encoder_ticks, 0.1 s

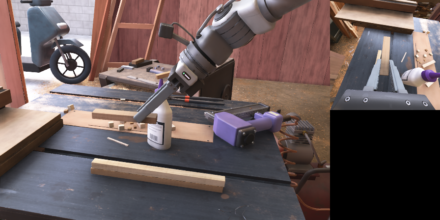R joints -71 67 -64 108 -57 -36 -77, 595 245 913, 65 17 -74, 25 -97 0, 23. Torso joints 317. Camera 366 737 1134, 32 -87 -37, -93 -36 4
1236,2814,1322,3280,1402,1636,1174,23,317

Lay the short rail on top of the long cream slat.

1164,2862,1339,3339,1513,1653,1158,0,317
